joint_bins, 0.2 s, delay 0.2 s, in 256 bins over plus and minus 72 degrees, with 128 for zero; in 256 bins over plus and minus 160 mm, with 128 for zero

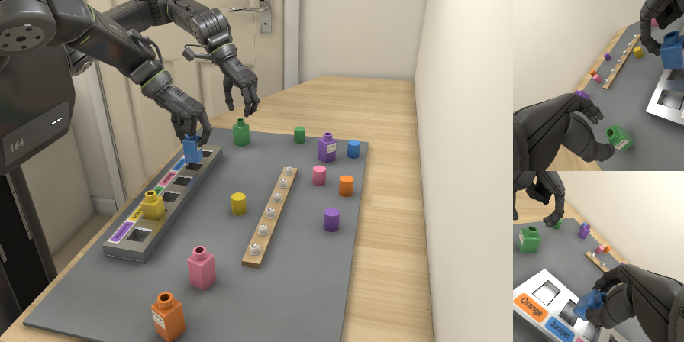R joints 126 2 -112 113 80 -70 112, 426 82 103, 1 -1 -100, 100 1 1, 25, tips 13 22 104, 20 59 105, 6 59 105, -9 35 47, -18 35 43. L joints 130 74 -126 123 84 -53 27, 471 263 100, 0 -1 -100, -91 41 0, 40, tips 13 -13 104, 20 -66 105, 6 -66 105, -8 -34 55, -18 -33 50. Torso joints 575. Base. Camera 786 -661 499, -25 83 -51, 96 27 -3

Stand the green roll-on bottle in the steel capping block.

128 128 128 128 128 128 128 32 128 128 128 128 128 128 128 128 128 128 128 128 128 128 128 128 128 128 128 128 128 128 128 128 128 128 128 128 128 128 128 128 128 128 128 128 128 128 128 128 128 128
